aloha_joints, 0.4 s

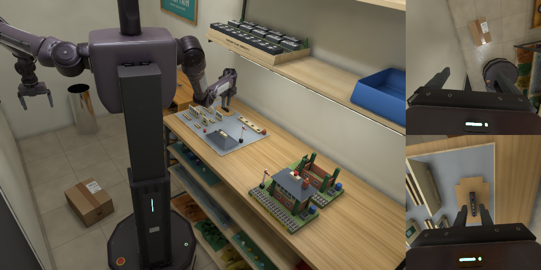R joints 17 18 47 67 -31 -91 -34, 425 -571 52, 0 1 -100, 26 -97 -1, 29. L joints -48 121 12 95 -48 16 118, 436 462 173, 0 0 -100, 0 -100 0, 110. Torso joints 860. Base. Camera -986 87 941, 76 -28 -59, -31 -95 5
[-0.841, 2.111, 0.212, 1.667, -0.841, 0.287, 2.067, 1.00, 0.297, 0.308, 0.827, 1.163, -0.539, -1.591, -0.589, 0.26, 0.860, 0.000, 0.000, 0.000]

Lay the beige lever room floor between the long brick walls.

[-0.841, 2.111, 0.212, 1.667, -0.840, 0.287, 2.067, 1.00, 0.284, 0.331, 0.792, 1.088, -0.521, -1.515, -0.590, 0.26, 0.861, 0.000, 0.000, 0.000]
